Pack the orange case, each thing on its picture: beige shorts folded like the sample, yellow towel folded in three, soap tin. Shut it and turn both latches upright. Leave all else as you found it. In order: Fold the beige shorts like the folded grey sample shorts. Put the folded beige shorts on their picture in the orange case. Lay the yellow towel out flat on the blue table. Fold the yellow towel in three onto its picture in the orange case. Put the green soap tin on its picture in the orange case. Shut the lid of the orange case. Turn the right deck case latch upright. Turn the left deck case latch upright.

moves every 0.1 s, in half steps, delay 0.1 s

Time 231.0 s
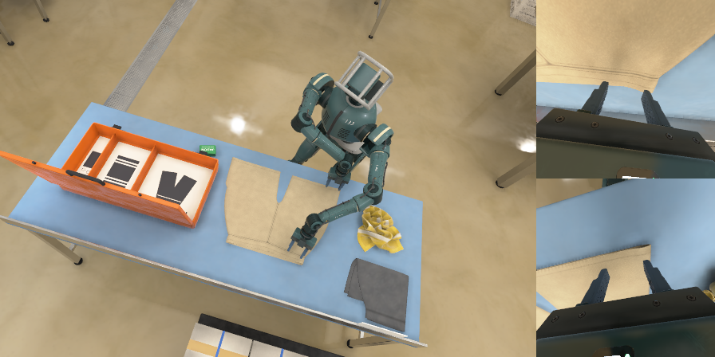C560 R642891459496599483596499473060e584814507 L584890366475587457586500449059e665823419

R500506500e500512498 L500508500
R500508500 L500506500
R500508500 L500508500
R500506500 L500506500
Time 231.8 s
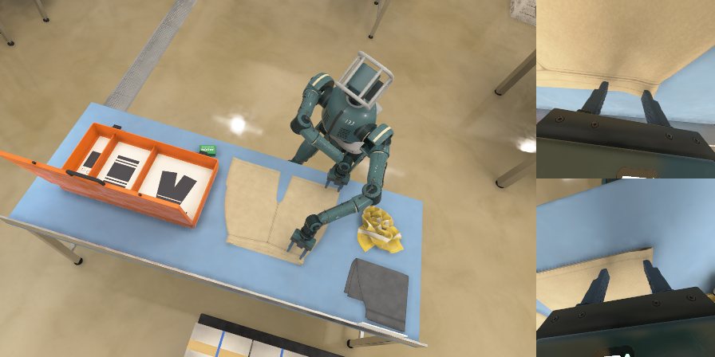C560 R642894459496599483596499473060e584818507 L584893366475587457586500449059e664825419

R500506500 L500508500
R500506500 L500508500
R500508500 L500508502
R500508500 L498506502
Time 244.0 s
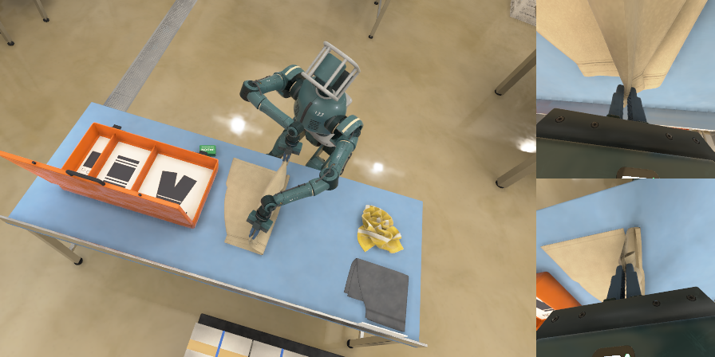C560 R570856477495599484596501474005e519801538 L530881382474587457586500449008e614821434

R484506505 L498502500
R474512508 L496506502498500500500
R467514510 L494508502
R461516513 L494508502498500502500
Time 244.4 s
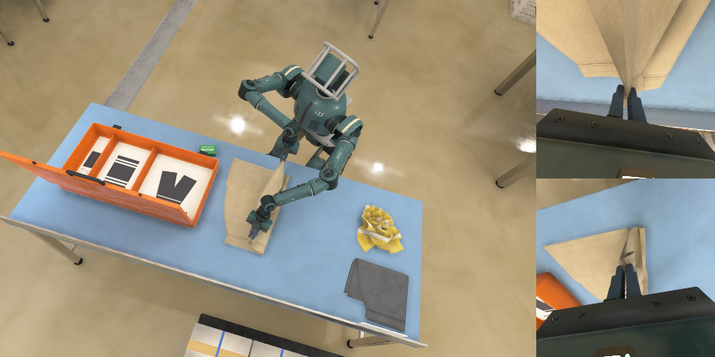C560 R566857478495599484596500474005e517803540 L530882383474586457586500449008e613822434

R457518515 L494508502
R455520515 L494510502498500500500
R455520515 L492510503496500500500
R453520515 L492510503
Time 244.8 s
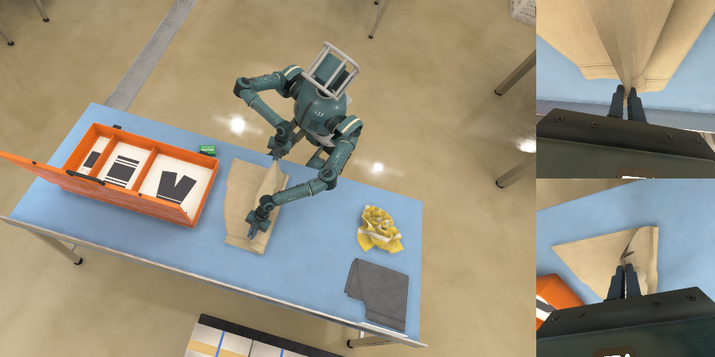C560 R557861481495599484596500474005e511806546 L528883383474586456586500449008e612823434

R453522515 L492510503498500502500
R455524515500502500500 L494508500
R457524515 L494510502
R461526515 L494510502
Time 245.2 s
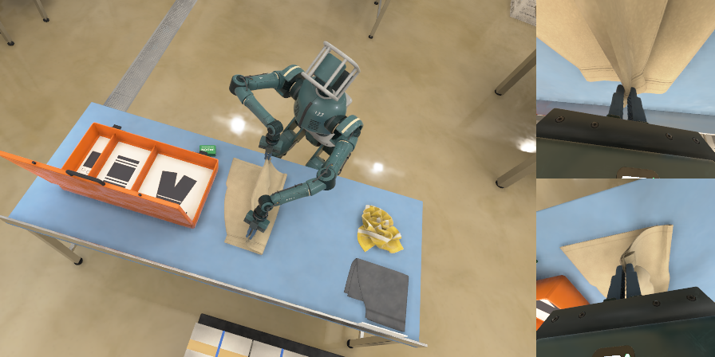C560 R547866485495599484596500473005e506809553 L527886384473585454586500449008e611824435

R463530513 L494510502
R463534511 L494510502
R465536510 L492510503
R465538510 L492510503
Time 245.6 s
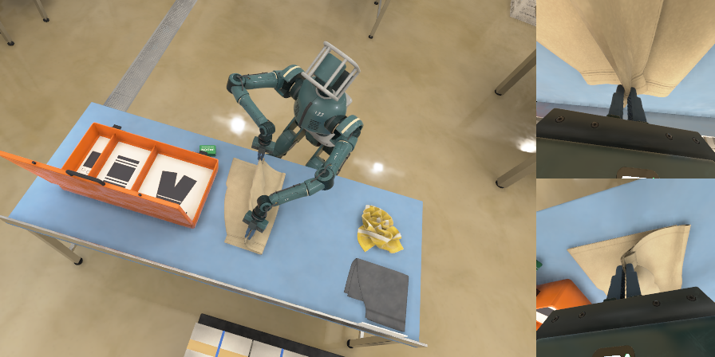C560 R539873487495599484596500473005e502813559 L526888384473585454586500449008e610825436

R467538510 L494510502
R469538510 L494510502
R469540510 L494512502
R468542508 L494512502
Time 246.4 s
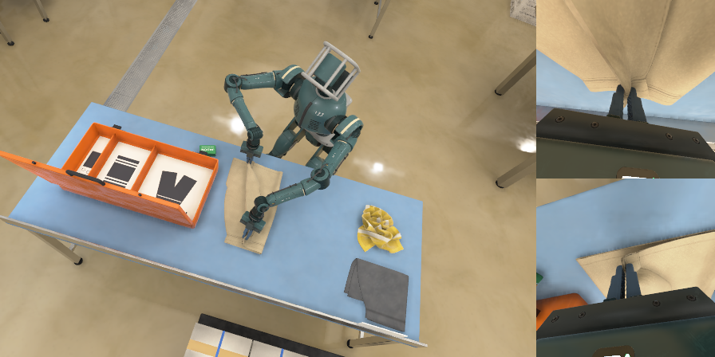C560 R526890491496599484596500473005e498823567 L523892385473585455586500449008e606829438

R490518503e498506504 L498506500
Re498506506 L498504500
R498502500
hold
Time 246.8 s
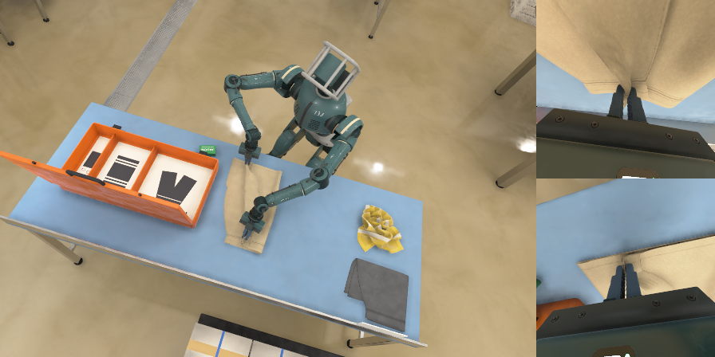C560 R524894492496599483596500473005e498824568 L522893385473585454586500449008e605830438

R500498500
hold
hold
R498500500500500500508 L498502502500500500504
R494502502500500500517 L494502502498502500514
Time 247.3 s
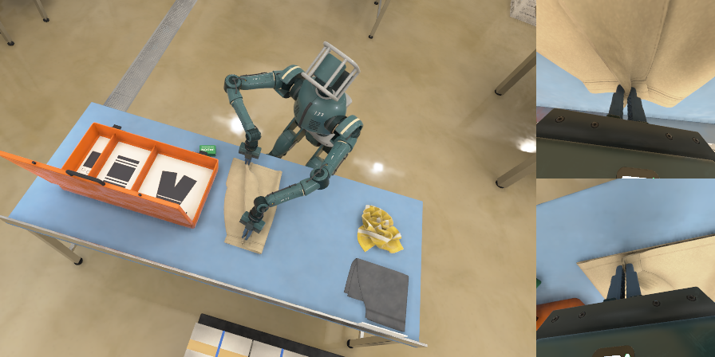C560 R524894492495599484596500473005e498825568 L523893385473585454586500449008e606830438

R490502503 L492500503
R490502503498500500517 L490500505498504500512
R490502503 L490500505
R490502503500498500511 L490502505498504500510
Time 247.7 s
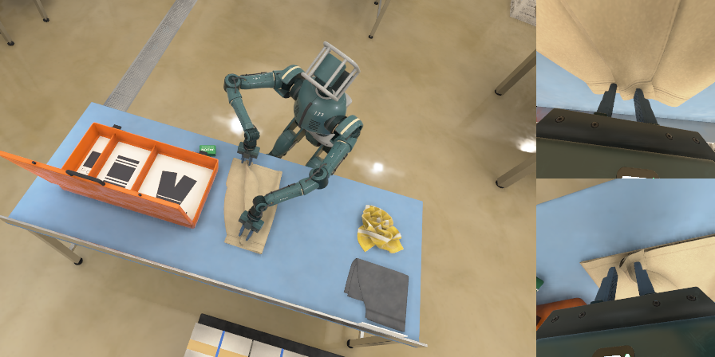C560 R523894492495598483596500473031e498825569 L521893386472584454585500447031e605830439

R490502503 L490502503
R490502503500500500506 L490502503498504502506
R490502503 L492500505
L496500502498502500500
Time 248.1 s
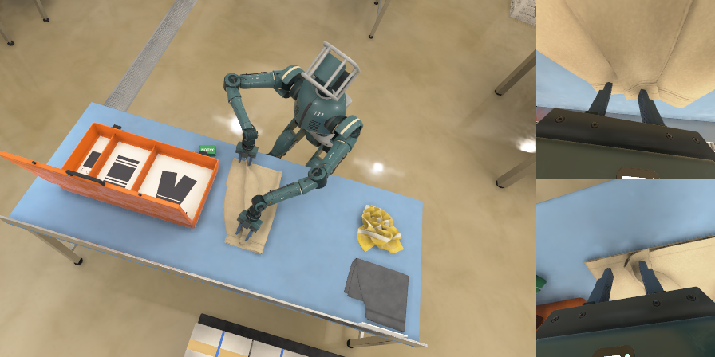C560 R520894493496598483596500473046e497825571 L519894387470583454584500445046e603831440

R498500500
hold
hold
R500500500
B503495500
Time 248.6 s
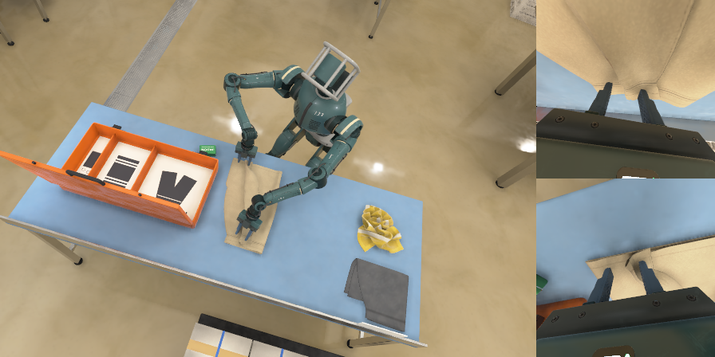C560 R520894493496598483596500473046e497825571 L518894387470583453583499445046e603831440

B508487500
B514479500
R496502502500500500500 L496500502 B517474500
B518472500
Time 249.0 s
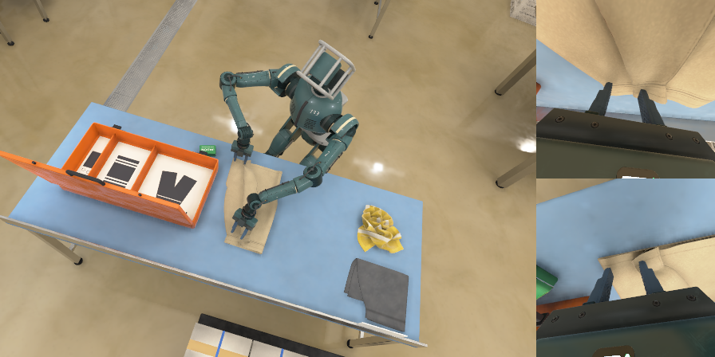C560 R513894495495598483596500473046e492825573 L511893389469583453583499445046e598831441

R500500500 B517474500
B514479500
B508488500
hold
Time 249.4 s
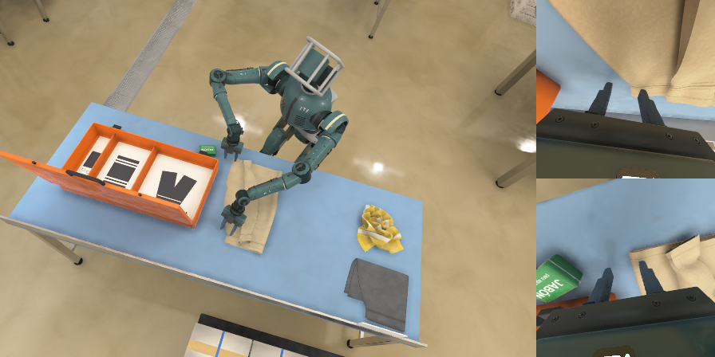C560 R500895498495598483596500473046e479825576 L499894393470583453583499445046e585831445

hold
hold
hold
hold
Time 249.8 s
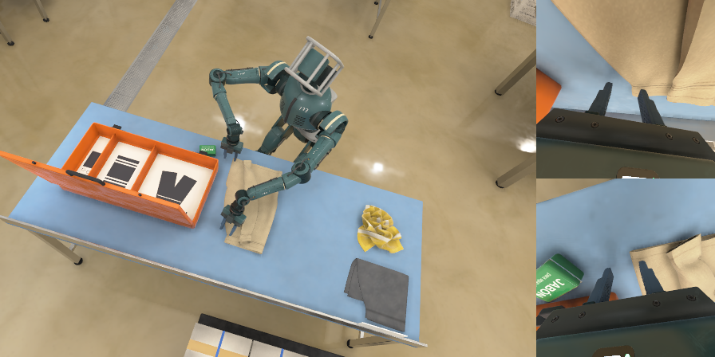C560 R500894498495598483596500473046e478825576 L499893393470583453583499445046e584831445

hold
R508488495500500500495 L508490501500500500496
R517474491500500500485 L518478503500500500488
R531464484500500502500 L530466504
R541462479502502506492 L540464503502500502492
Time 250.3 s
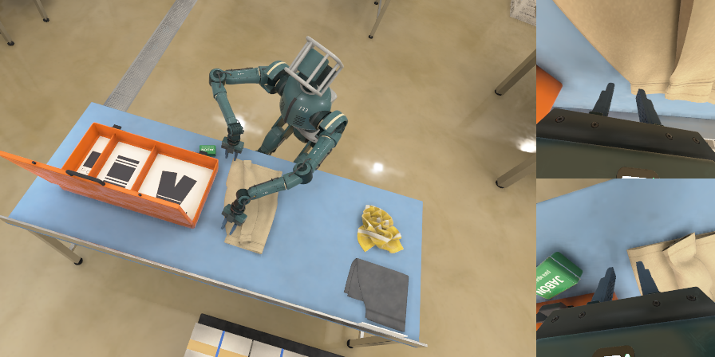C560 R502892498495598483596500474033e478824575 L501891393470583453583499445035e587828443

R552472474505504512500 L548470501504502506500
R558486474505504520493 L554480496507504508492
R560496476506504524500 L556488492509504509500
R562500476506504524493 L559494490509506509493
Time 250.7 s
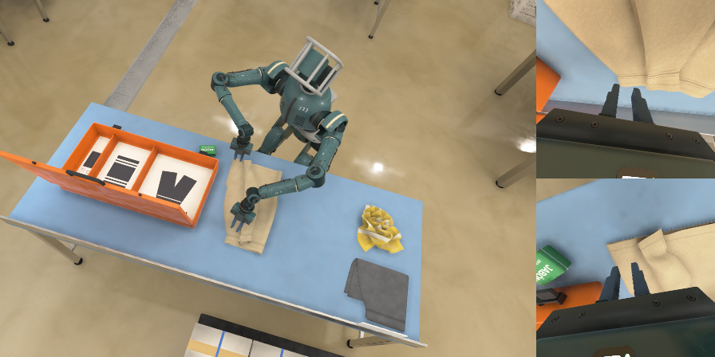C560 R513886492486598486595509472018e482819563 L511885393466583456582503443018e601823436

R564500476505504522500 L561498488509506509500e577496481
R566500475507504522496 L561498488509506511495e575496485
R564500476508504524500 L561496490509506509500
R563500478505504522495 L561498490509504509495
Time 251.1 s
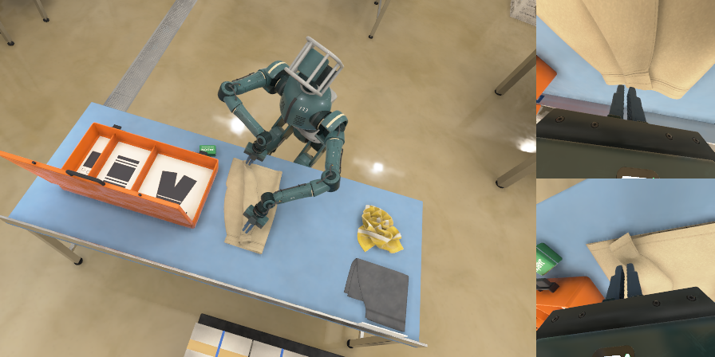C560 R526886487469595492591527470003e494817545 L524884391458583463579514441003e618822431

R551498482503502518500 L547498491507504508500
R537498487503502514500 L534500494504504506500
R520500493 L518500497
L506500500502500500500
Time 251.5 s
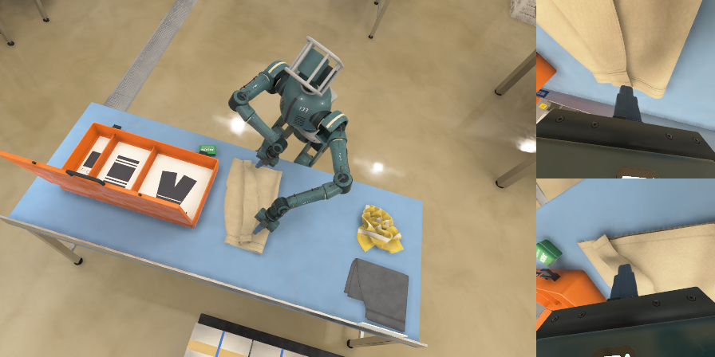C560 R537886483456590496586541469000e508816532 L534883389452582468576521439000e631823430

hold
hold
R496500502500500500510 L498502498500500500510
R492500505500500500517 L494504498500500500518
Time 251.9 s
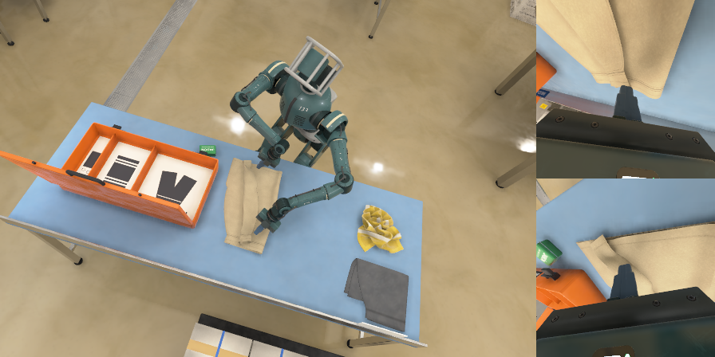C560 R538886482455589496585541469000e509816531 L535883389452582469576522439000e631823430

R489502509 L488506501
R487502513500500500523 L484506501500500500527
R483500515 L482508501
R481500515500500500523 L480508501500500500526
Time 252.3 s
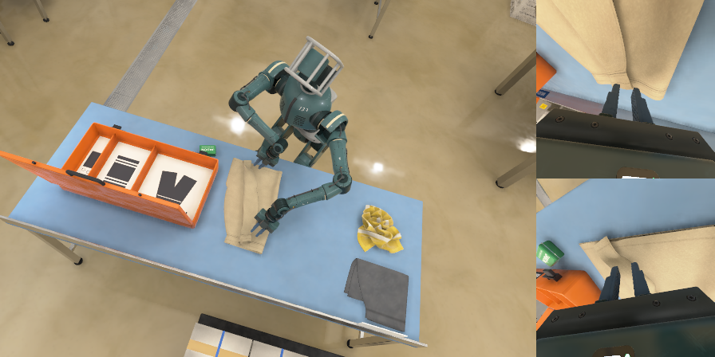C560 R536886484455589496585542469026e506816533 L533884389452582469576522439026e629824430

R479502517 L480508501
R481504517502500500518 L480510501500500500516
R483506513 L484512501
R487510511500500500500 L486514501
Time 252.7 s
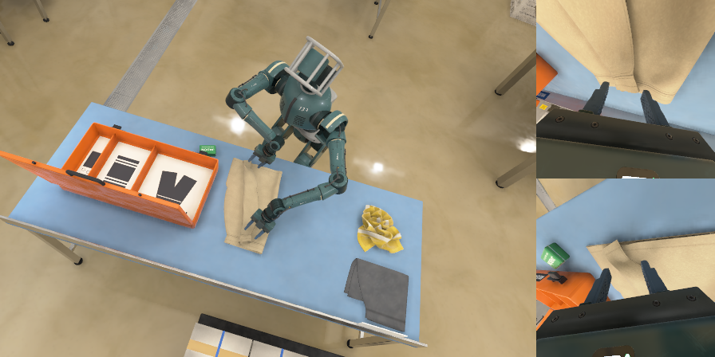C560 R532886488455589496585542469057e502815536 L529886389452582469576522439060e624825431

R489518509 L492518501
R492522505 L494522500
R496522500 L496520500
R496520500 L498516500
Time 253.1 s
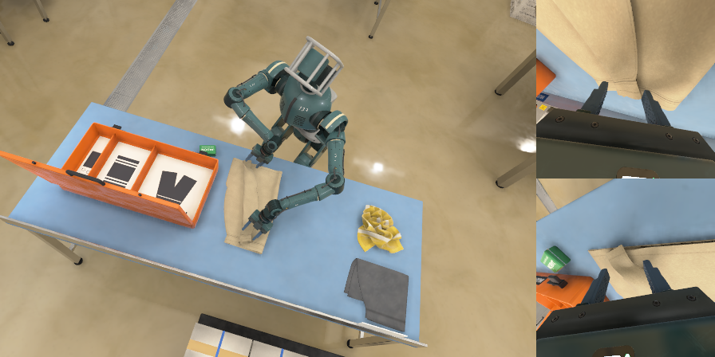C560 R529890490455589496585542469060e501816538 L526890389452582469576522439060e622827431

R496516500 L500514500
R498510500 L500510500
L500504500
hold
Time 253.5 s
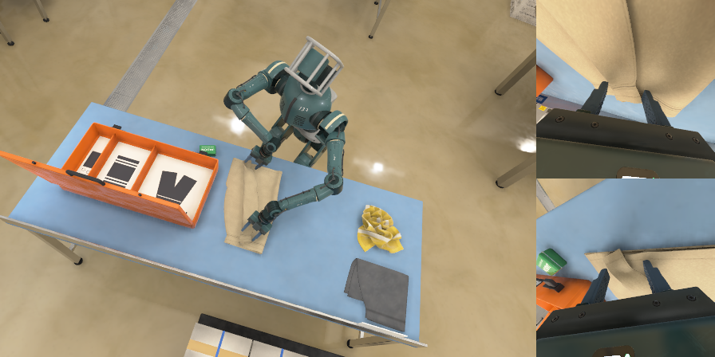C560 R529893490455589496585542469060e500818538 L526893389452582469576522439060e621828431

hold
R496500500 L496500502
R492500503 L492500503e492494501
R486500505 L486500503e484496501
R482500505 L482500505e480496501
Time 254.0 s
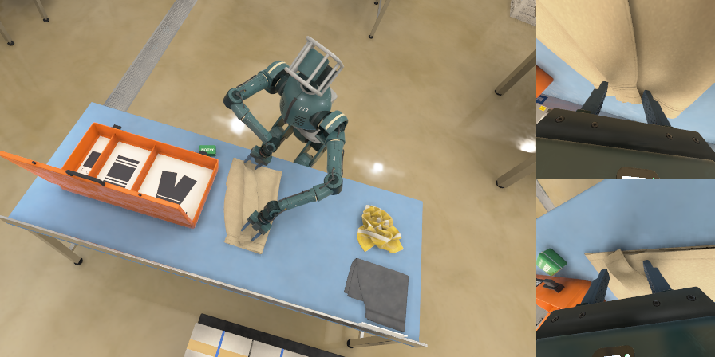C560 R528893490455589496585542469060e500818538 L525893389452582469576522439060e620828431

R480500505 L480500507e484500503
R482502505 L480500505e484502503
R482502505 L480502505
R480500505 L482502505
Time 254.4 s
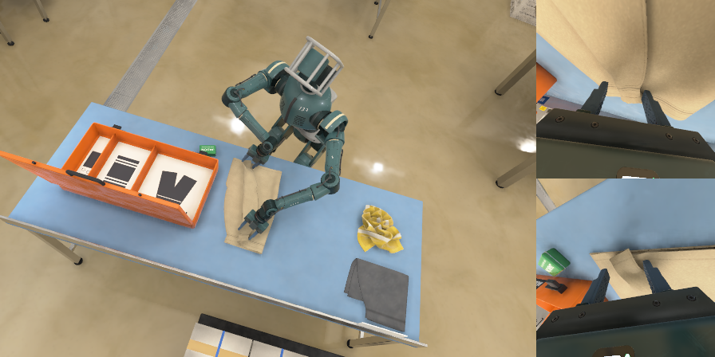C560 R524893491455589496585541469060e498818541 L521893391452582469576522439060e616827432

R480500505 L482500505
R480500505 L480500505
R480500505 L480500505
R482500503 L482502505
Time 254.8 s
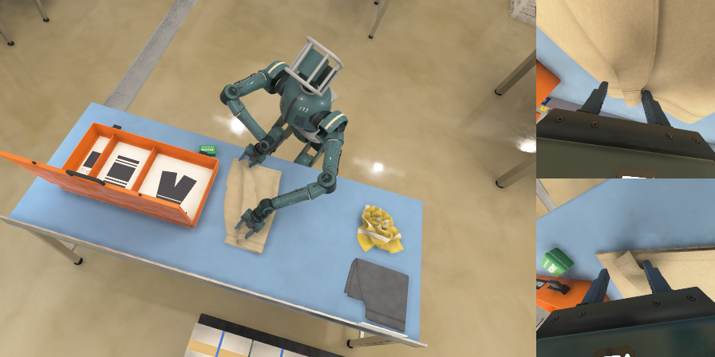C560 R520893493455589496585541469060e495817543 L517893392452582469576522439060e613828432

R486500503 L486500503
R490500503 L488500503
R494500502
hold
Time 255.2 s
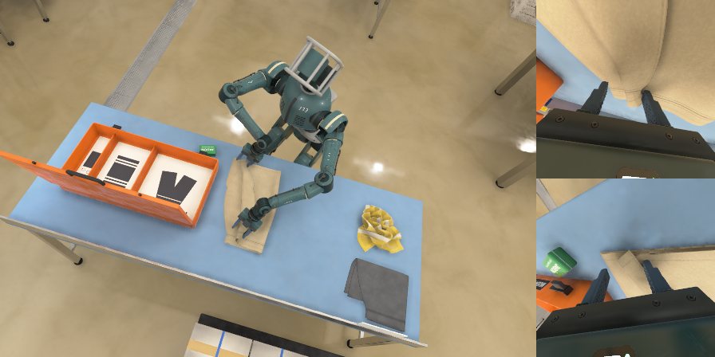C560 R517893493455589496585541469060e494817545 L514893393452582469576522439060e609828433

hold
hold
R496500500 L498500500
R494500500 L494500502500498500500
R488500503 L488500503
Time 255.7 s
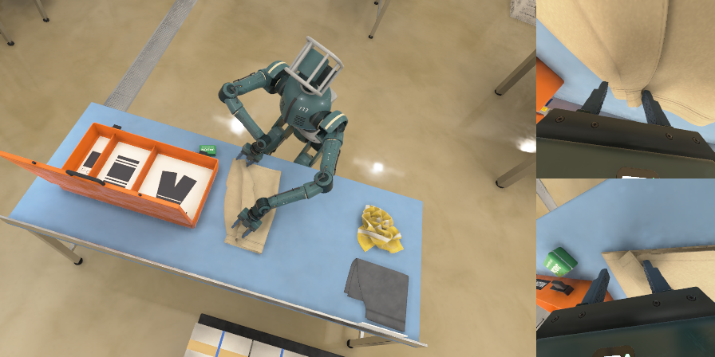C560 R517893493455589496585541469060e493817546 L514893393452582469576522439060e609829433

R484500505 L484500503
R482500505 L480502505
R480500505 L480500505
R478500505 L478500505500500502500
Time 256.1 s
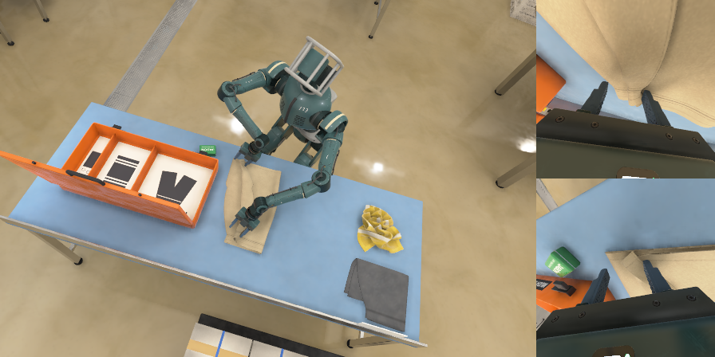C560 R514893494455589496585541469060e492817548 L511893394452582469577522440060e606829434

R478500505 L478500505
R478500504 L478500505
R478500504 L478500505
R478500505 L480500505
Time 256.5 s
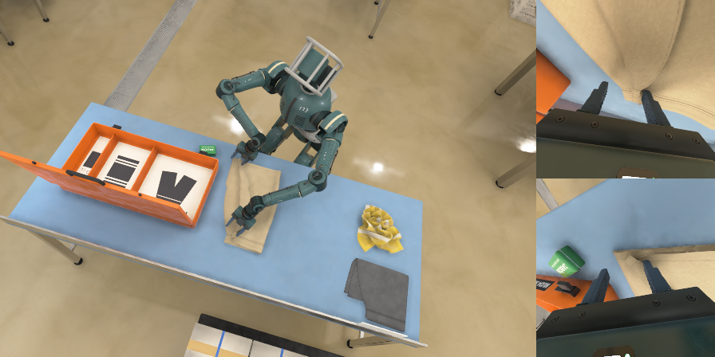C560 R509893495455589496585541469060e490816551 L506893395452582469577522440060e602830435

R480498505 L480500505
R480498505 L480498505
R480498505 L480498505
R480498505 L482498505
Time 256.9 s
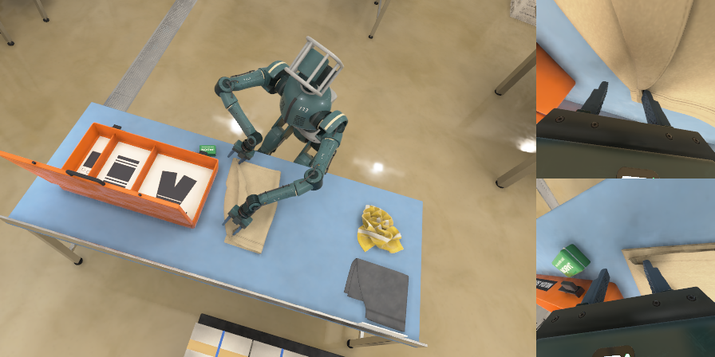C560 R505893497455589496585541469060e488816554 L502893396451582469577522440060e598831437

R484498505 L484498505
R488498503 L488498503
R492498503 L492500501
hold
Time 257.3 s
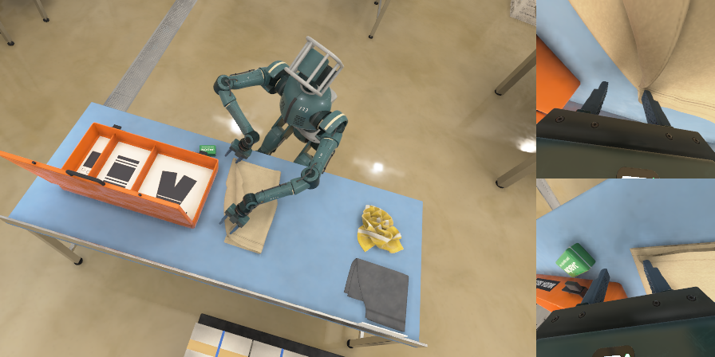C560 R501892498455589496586541469060e486815556 L498892397452582469577522440060e594831439

L498500500
hold
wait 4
R500498500 L500498500
R500486500 L500488500
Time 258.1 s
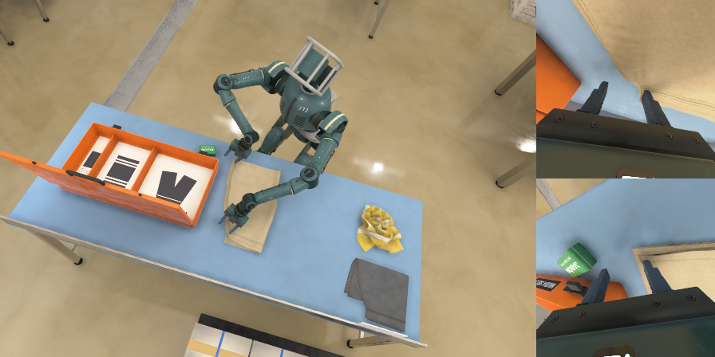C560 R501892498455589496585541469060e486815557 L498893397451582469576522440060e594831439

R500470500 L498474500
R500448500 L496460502e500474498
R500430500 L494450506500502500500e502468498
R498422500 L499450512500508496500
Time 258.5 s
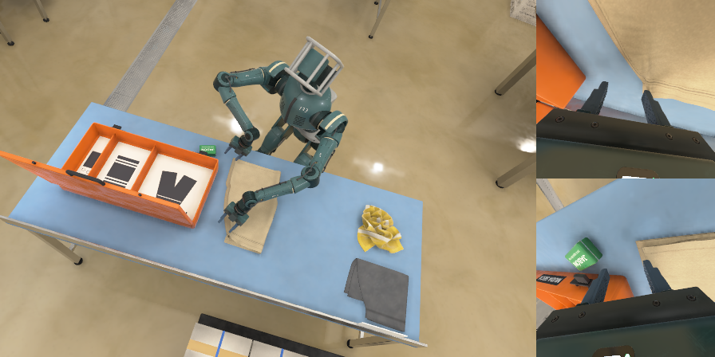C560 R501884498455589496585541469060e486811558 L497886397451582469576522439060e594828439

R496422498500504500500 L503456518498516494503
R496444498496516498500 L506472526497522492500
R494466498494526496503 L508482530497526490500
R492482499494532496500 L510484531497528488500
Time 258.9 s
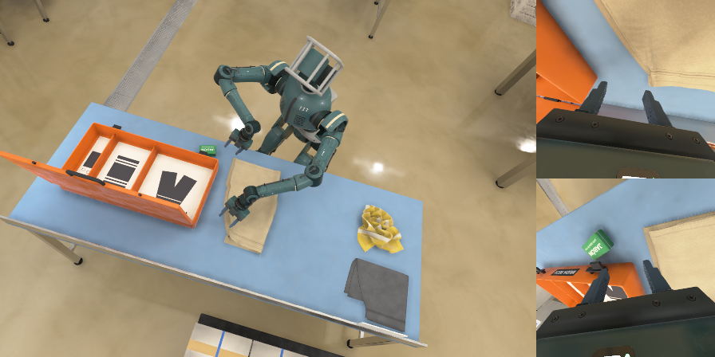C560 R500870498456590498583540461060e487804561 L498878402452584474569518430063e596823438

R492488499494534494500 L510484533497528490500
R492490499492534495500 L512486533497528490500
R492492499492534495500 L512486533497528488503
R492492499494534494500 L510484533497526488500
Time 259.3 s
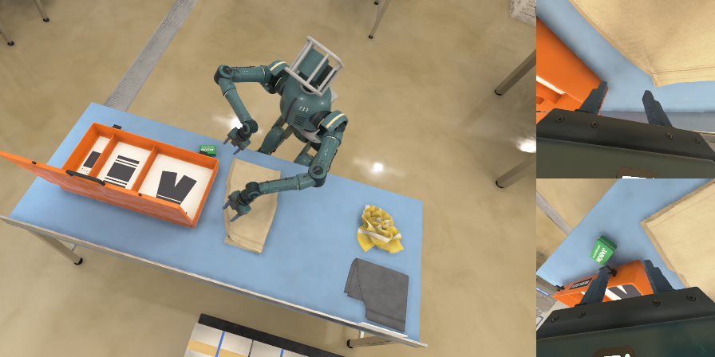C560 R498867497460591503572534439063e487803561 L501875409454587481553511416064e599821437

R492492499494534494503 L510484531497526490500e506482500
R492490499492534495500 L512486531497528490500
R492490499492534495505 L512486533495528490500
R492490499494534496500 L512486533495528488500
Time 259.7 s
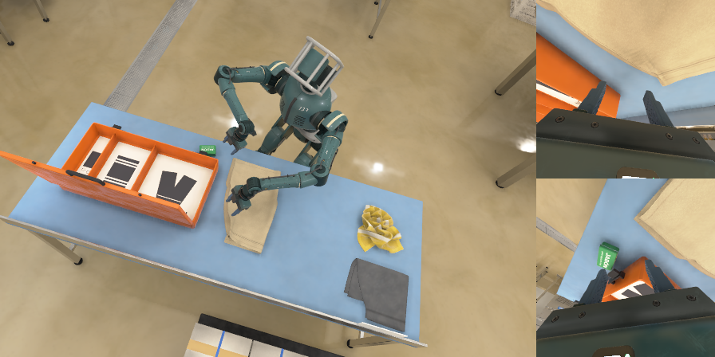C560 R497865497465593508555527421068e487804561 L504871416458590488536505407066e601818436

R492490497494532496500 L512484533497528488503
R494490496492532495500 L510484533497526490500
R494490498492534495500e502492502 L512484531497526490504
R492490497494534494500 L512486531497528488500
